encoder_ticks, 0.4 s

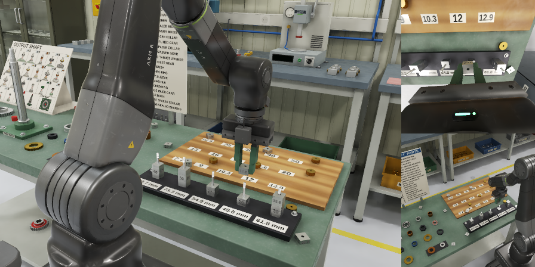R joints 5 28 104 0 48 -9, 447 -98 92, 1 0 -100, 6 -100 0, 23. Torso joints 381. Base. Camera -254 -365 468, 81 45 -37, 50 -87 2
2104,2364,3229,2050,2594,1949,23,381,0,0,2048

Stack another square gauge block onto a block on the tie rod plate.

2123,2354,3260,2048,2580,1973,0,381,0,0,2048
